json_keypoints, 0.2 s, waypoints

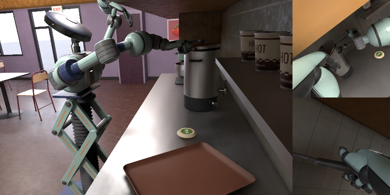R 717 -47 1281, 65 5 -76, 71 -40 58, 0, tips 55 100 78, 22 37 67, 5 35 55, -12 38 47. L 302 99 1459, 0 0 -100, -100 0 0, 96, tips 15 12 123, 21 -106 124, 4 -106 125, -13 -107 122. Camera 718 -1185 1431, -20 93 -31, 98 20 -5
{"right": {"points": [639.1, -52.6, 1372.6, 710.0, -42.8, 1275.7, 724.1, -50.9, 1287.3], "thumb": [54.9, 99.8, 77.6], "index": [22.0, 37.1, 67.5], "middle": [5.5, 35.0, 55.4], "ring": [-11.9, 37.9, 47.5]}, "left": {"points": [302.4, 99.1, 1578.6, 244.3, 99.2, 1458.6, 360.3, 99.5, 1458.5], "thumb": [15.1, 12.1, 123.1], "index": [21.1, -105.6, 124.2], "middle": [4.0, -106.2, 125.3], "ring": [-12.5, -106.9, 121.5]}}

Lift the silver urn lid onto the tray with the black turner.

{"right": {"points": [634.7, -51.5, 1369.6, 712.3, -42.2, 1278.0, 725.5, -50.3, 1290.5], "thumb": [54.4, 100.1, 77.4], "index": [22.6, 40.1, 62.9], "middle": [5.2, 38.6, 54.0], "ring": [-11.8, 39.2, 47.4]}, "left": {"points": [301.5, 98.6, 1579.3, 243.5, 98.7, 1459.3, 359.5, 98.9, 1459.3]}}
